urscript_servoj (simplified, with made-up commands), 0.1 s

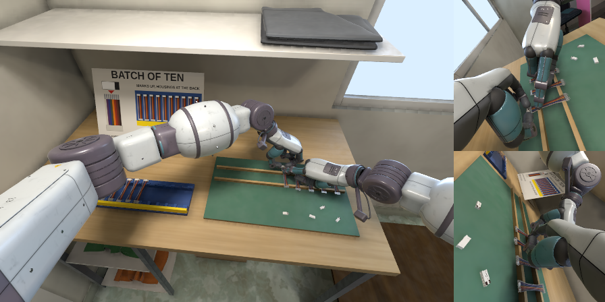R joints 56 69 -58 114 53 -21 -14, 662 -282 19, 45 0 -89, 50 83 25, 0, tips 44 96 117, 40 136 149, 8 49 80. L joints 90 13 -82 75 85 -54 -29, 719 -205 18, -4 0 -100, -10 99 0, 3, tips 24 -41 133, 27 -73 136, 9 -55 78. Torso joints 469. Base. Head 0 46. Camera 200 0 631, 70 0 -71, 0 -100 0
right: servoj([0.9792, 1.2121, -1.0055, 1.9840, 0.9247, -0.3711, -0.2464])
right: rq_move(255)
right: set_thumb([0.044, 0.096, 0.117])
right: set_index([0.040, 0.136, 0.149])
right: set_middle([0.008, 0.049, 0.080])
left: servoj([1.5683, 0.2230, -1.4266, 1.3085, 1.4884, -0.9356, -0.5035])
left: rq_move(248)
left: set_thumb([0.024, -0.041, 0.133])
left: set_index([0.027, -0.073, 0.136])
left: set_middle([0.009, -0.055, 0.078])
set_torso([0.469])
set_base([0.000, 0.000, 0.0000])
set_head([-0.0010, 0.7980])

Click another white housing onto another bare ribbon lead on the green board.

right: servoj([0.9936, 1.1886, -1.0160, 1.9763, 0.8957, -0.4547, -0.2530])
right: set_thumb([0.045, 0.096, 0.118])
right: set_index([0.044, 0.119, 0.154])
left: servoj([1.5691, 0.2171, -1.4260, 1.3003, 1.4896, -0.9368, -0.5069])
left: rq_move(255)
left: set_thumb([0.025, -0.048, 0.130])
left: set_index([0.028, -0.067, 0.133])
left: set_middle([0.009, -0.055, 0.079])
set_torso([0.468])
set_base([0.000, 0.000, 0.0002])
